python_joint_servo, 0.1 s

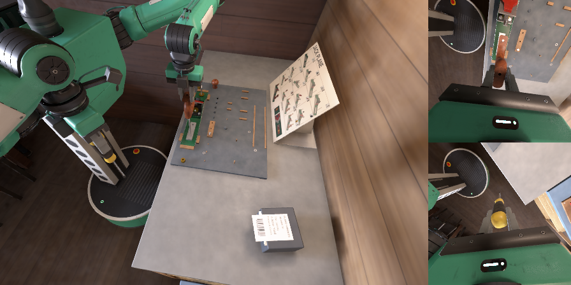R joints 117 60 -78 127 -56 108 5, 375 -256 335, 0 1 -100, 94 -35 -1, 28. L joints 111 30 -92 116 110 -90 6, 452 64 233, 0 1 -100, 99 17 0, 23. Torso joints 614. Base. Camera 694 -435 716, -15 57 -81, 95 31 4
right.servo_j([2.041, 1.050, -1.360, 2.219, -0.979, 1.884, 0.080])
right.gripper.move(0.028)
left.servo_j([1.934, 0.518, -1.610, 2.030, 1.912, -1.571, 0.107])
left.gripper.move(0.023)
torso.move(0.614)
base.move(0.000, 0.000, 0.000)

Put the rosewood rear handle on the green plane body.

right.gripper.move(0.000)
left.servo_j([1.926, 0.514, -1.616, 2.033, 1.901, -1.563, 0.114])
left.gripper.move(0.000)
